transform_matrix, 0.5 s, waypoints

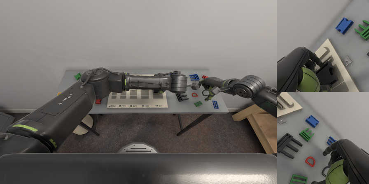R 418 -357 50, -1 1 -100, 98 18 0, 48, tips 15 4 124, 15 89 125, 6 44 74, -10 40 66, -21 39 60. L 452 -120 46, 3 22 -97, -100 0 -3, 28, tips 14 -17 124, 14 -76 125, 6 -45 63, -10 -43 56, -22 -42 51. Base. Head 0 57. Camera 92 -4 569, 54 0 -84, 0 -100 0
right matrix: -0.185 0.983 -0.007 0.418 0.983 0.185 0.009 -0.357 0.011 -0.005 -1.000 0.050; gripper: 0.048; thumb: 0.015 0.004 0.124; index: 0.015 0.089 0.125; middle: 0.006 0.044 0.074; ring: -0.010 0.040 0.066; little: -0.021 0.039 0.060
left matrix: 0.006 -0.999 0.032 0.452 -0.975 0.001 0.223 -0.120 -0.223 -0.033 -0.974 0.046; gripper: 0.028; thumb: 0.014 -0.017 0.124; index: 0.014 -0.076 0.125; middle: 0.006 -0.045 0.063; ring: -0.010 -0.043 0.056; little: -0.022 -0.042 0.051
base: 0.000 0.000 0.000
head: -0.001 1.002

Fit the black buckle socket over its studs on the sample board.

right matrix: -0.185 0.983 -0.007 0.418 0.983 0.185 0.008 -0.357 0.009 -0.005 -1.000 0.050; gripper: 0.047
left matrix: 0.006 -0.999 0.032 0.452 -0.975 0.001 0.223 -0.121 -0.223 -0.033 -0.974 0.038; gripper: 0.013; thumb: 0.015 -0.037 0.120; index: 0.017 -0.054 0.121; ring: -0.011 -0.043 0.056; little: -0.021 -0.041 0.051
